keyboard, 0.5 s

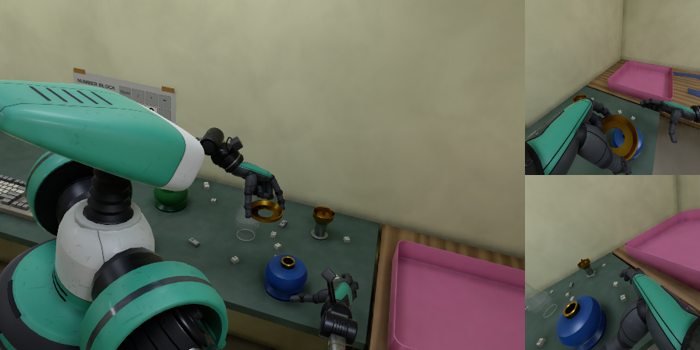R 220 775 827, -47 51 73, 84 1 54, 96, tips 15 -36 106, 21 130 107, 4 130 108, -13 131 105, -30 123 86. L 77 639 954, 29 82 -50, -88 1 -48, 59, tips 15 5 125, 14 -95 126, 7 -45 63, -10 -43 56, -22 -42 51. Base. Camera 868, 5 49 87, 99 -11 0

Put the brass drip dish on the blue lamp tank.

L> d67 f78 s24 e5 x15
